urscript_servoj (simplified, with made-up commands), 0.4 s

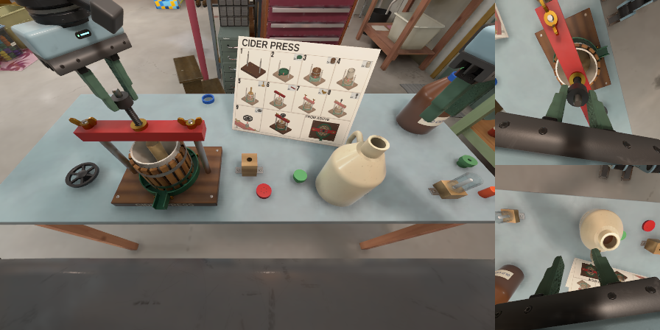R joints 147 64 -94 108 108 -105 28, 452 -347 1050, 0 0 -100, -30 95 0, 46. L joints -14 138 57 102 122 -85 104, 488 241 1049, -1 0 -100, -82 57 1, 31. Torso joints 361. Base. Head 0 56. Camera 201 0 1250, 56 0 -83, 0 -100 0
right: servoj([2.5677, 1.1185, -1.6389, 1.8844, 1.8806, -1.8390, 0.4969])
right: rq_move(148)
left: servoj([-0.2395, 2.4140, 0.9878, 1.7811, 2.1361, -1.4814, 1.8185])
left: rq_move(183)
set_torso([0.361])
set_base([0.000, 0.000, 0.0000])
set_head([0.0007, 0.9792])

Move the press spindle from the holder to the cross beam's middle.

right: servoj([2.5680, 1.1193, -1.6387, 1.8855, 1.8808, -1.8391, 0.4972])
left: servoj([-0.2681, 2.4072, 0.9626, 1.8173, 2.1037, -1.4257, 1.8349])
left: rq_move(254)
set_base([0.000, 0.000, -0.0004])
set_head([-0.0012, 0.9791])
